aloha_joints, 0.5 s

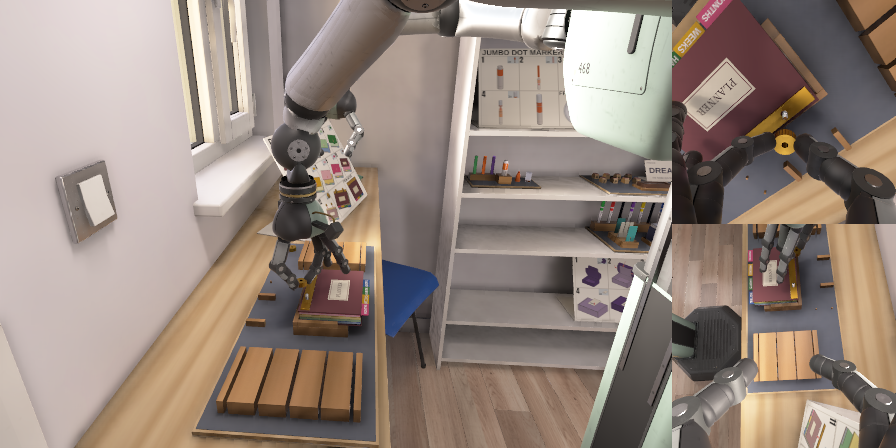R joints 102 62 -104 98 -62 32 133, 541 -245 263, 1 58 -82, 100 0 1, 43, tips 0 -31 145, 23 103 129, 0 29 146, -23 98 133. L joints 98 2 -127 74 -56 17 29, 578 22 92, 0 0 -100, 72 70 0, 13, tips 0 17 144, 23 -83 143, 0 -14 146, -23 -78 145. Torso joints 859. Base. Camera 473 642 455, 7 -92 -38, -100 -7 0
[1.705, 0.034, -2.211, 1.290, -0.986, 0.295, 0.501, 0.10, 0.000, 0.017, 0.144, 0.023, -0.083, 0.143, 0.000, -0.014, 0.146, -0.023, -0.078, 0.145, 1.782, 1.078, -1.822, 1.709, -1.075, 0.564, 2.328, 0.34, 0.000, -0.031, 0.145, 0.023, 0.103, 0.129, 0.000, 0.029, 0.146, -0.023, 0.098, 0.133, 0.859, 0.000, 0.000, 0.000]

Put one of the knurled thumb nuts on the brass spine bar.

[1.703, 0.031, -2.213, 1.281, -0.986, 0.298, 0.499, 0.00, 0.000, 0.001, 0.137, 0.023, -0.083, 0.143, 0.000, 0.011, 0.134, -0.023, -0.078, 0.145, 1.782, 1.078, -1.822, 1.710, -1.075, 0.564, 2.328, 0.34, 0.000, -0.031, 0.145, 0.023, 0.103, 0.129, 0.000, 0.029, 0.147, -0.023, 0.102, 0.129, 0.859, 0.000, 0.000, 0.000]
